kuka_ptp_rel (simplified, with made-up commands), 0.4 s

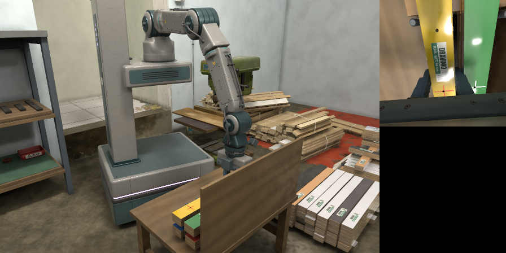R joints 86 86 3 68 -14 26 -91, 102 -576 333, -6 -2 -100, 30 -96 1, 40. Torso joints 309. Base. Camera -356 -1255 831, 39 86 -33, 91 -42 -1

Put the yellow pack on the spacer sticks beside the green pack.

PTP_REL {A1 0.19, A2 0.07, A3 0.21, A4 -0.17, A5 0.02, A6 0.23, A7 -0.21}
GRIP(54.6)
